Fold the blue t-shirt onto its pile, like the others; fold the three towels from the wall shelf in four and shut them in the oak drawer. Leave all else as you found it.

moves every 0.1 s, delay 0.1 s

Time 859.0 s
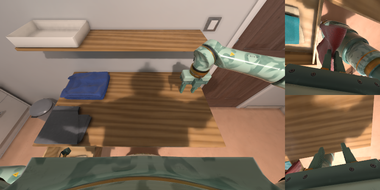C554 R558609331500600500600500502048e615548288 L430664246529596500596471501009e365558241 E500554

hold
hold
hold
hold
hold
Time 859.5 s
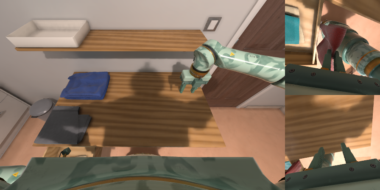C554 R558609331500600500600500502048e615548288 L430664246529596500596471501009e365558241 E500554

hold
hold
hold
hold
hold
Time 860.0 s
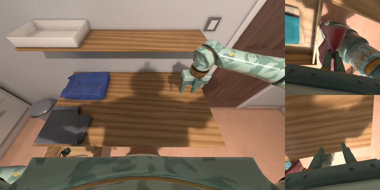C554 R558609331500600500600500502048e615548288 L430664246529596500596471501009e365558241 E500554

hold
hold
hold
hold
hold
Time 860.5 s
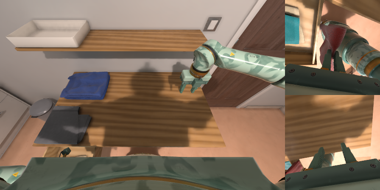C554 R558609331500600500600500502048e615548288 L430664246529596500596471501009e365558241 E500554

hold
hold
hold
hold
hold
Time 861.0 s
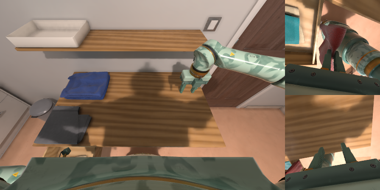C554 R558609331500600500600500502048e615548288 L430664246529596500596471501009e365558241 E500554

hold
hold
hold
hold
hold
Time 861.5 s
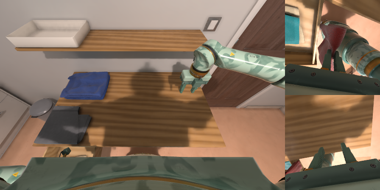C554 R558609331500600500600500502048e615548288 L430664246529596500596471501009e365558241 E500554

hold
hold
L489504500500500501500
L478508500500500502500
L473510499
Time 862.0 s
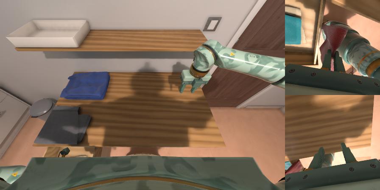C554 R558609331500600500600500502048e615548288 L427665246528596500596472501009e365558241 E500554

L474510499500500502500
L474510500
L474509500501500502500
L474509499501500502500
L474510499500500502500
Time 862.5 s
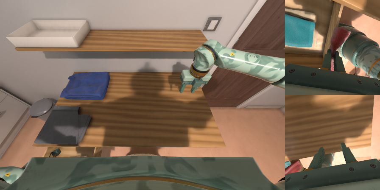C554 R558609331500600500600500502048e615548288 L413670246526597501597474501009e364554239 E500554

L474509500500500503500
L475508500500501503500
L475509500500501503500
L475509500500500503500
L475508500500500503500
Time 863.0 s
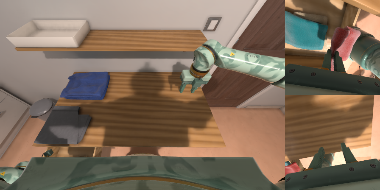C554 R558609331500600500600500502048e615548288 L399675246522598500598478501009e363554239 E500554

L475508499500500503500
L477508500
L479508500500500502500
L480508500
L480508499500500502500
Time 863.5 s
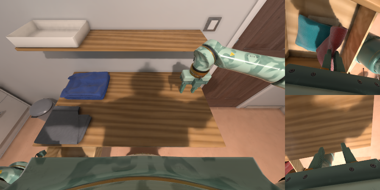C554 R558609331500600500600500502048e615548288 L387680245519598500598481501009e364555241 E500554

L480508500
L481507500
L487504501
hold
hold
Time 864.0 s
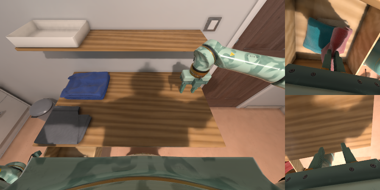C554 R558609331500600500600500502048e616548288 L378684246518598500598482501008e365557245 E500554

hold
hold
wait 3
L492507499500500501500
L484515499500500502500
L480519500500500502500
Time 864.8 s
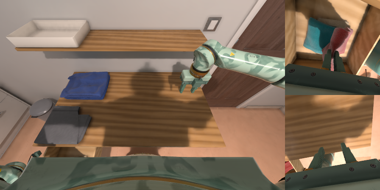C554 R558609331500600500600500502048e615548288 L377685245517598500598483501008e365558246 E500554

L480518500500500502500
L482517500e508519503
L484515501500500502500e507518499
L485515500e508518498
L486514499e509518498
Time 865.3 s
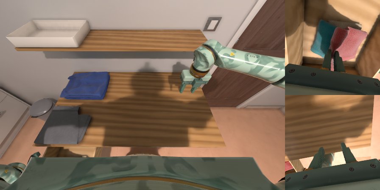C554 R558609331500600500600500502048e615548288 L367695245516599500599484501008e370569249 E500554

L491509499e505511498
hold
hold
L499499500500500501500
hold
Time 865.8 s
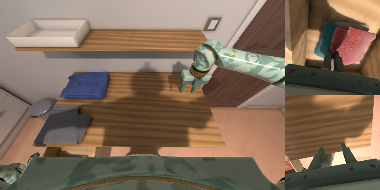C554 R558609331500600500600500502048e615548288 L363698245515599500599485501008e372574248 E500554

hold
L494503500
L489506500
L492504500
hold
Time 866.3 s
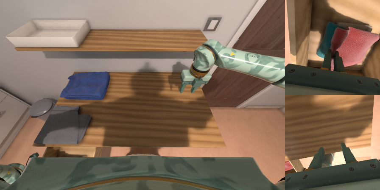C554 R558609331500600500600500502048e615548288 L361700245515599500599485501008e374576248 E500554

L499500500
hold
hold
L498501499500500501510
L495502499500500502519
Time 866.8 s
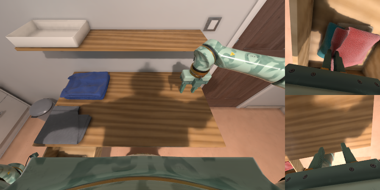C554 R558609331500600500600500502048e615548288 L360700245514599500599486501014e374577248 E500554

L493501500500500503500
L491500500500500504500
L488498500500500505500
L488494500500500504500
L493482500500500502500
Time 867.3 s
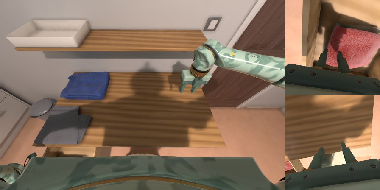C554 R558609331500600500600500502048e615548288 L355700245508600500600492501027e374577248 E500554

L500469500500500501503
L510464500
L516467500500500499500
L512480500500500498500
L505494499
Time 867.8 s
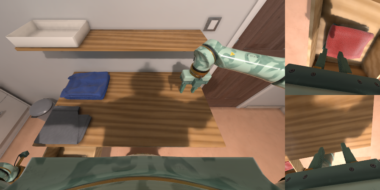C554 R558609331500600500600500502048e615548288 L358685245507600500600493501030e366559246 E500554

hold
hold
hold
L501499500
hold
hold
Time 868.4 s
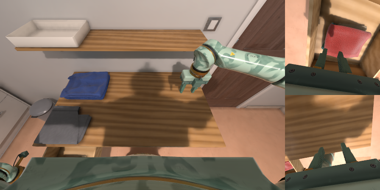C554 R558609331500600500600500502048e615548288 L359684245508600500600492501030e365558246 E500554

hold
hold
L505497492501493500500
L509493485503487499500
L507492484503487500500
L506493487502489500500
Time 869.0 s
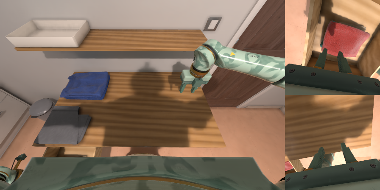C554 R558609331500600500600500502048e615548288 L361683242508600503599491511030e364556240 E500554

L506494489502490499500
L506494489503489499500
L507493488503489500500
L506493487502489500500
L507492485503487500500
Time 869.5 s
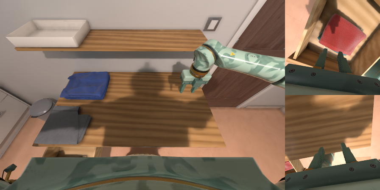C554 R558609331500600500600500502048e615548288 L364679235508599508595489530030e363553231 E500554

L508492484504485500500
L508494482505485499500e500498492
L508496482507486498500
L508496482508487497500
L507496484508487497500
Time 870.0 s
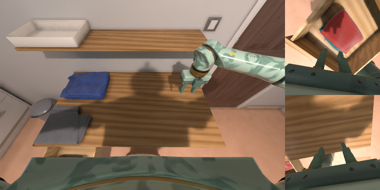C554 R558609331500600500600500502048e615548288 L368676226507598519584484552030e363551228 E500554

L506496484508487497500
L507497483508487497500
L507497483508487497500
L507496483508486497500
L506496483508486497500
